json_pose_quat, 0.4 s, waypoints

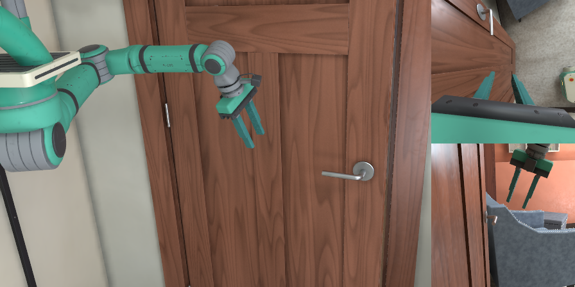R 536 -377 1069, 29 -24 -93, -86 35 -36, 49. Camera -745 -678 1602, 88 29 -38, 28 -96 -8
{"arm": {"position": [0.536, -0.377, 1.069], "rotation": [0.057, -0.541, 0.818, -0.185], "gripper": 0.049}}

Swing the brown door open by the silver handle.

{"arm": {"position": [0.553, -0.517, 1.020], "rotation": [0.036, -0.549, 0.770, -0.323]}}
